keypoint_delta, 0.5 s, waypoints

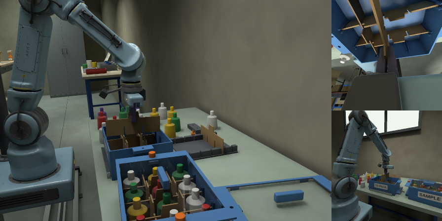R -122 251 899, -4 100 -1, 30 0 -96, 2. Base. Camera 401, -1 25 97, 100 4 0

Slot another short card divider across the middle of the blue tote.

R492535499514499498511499506
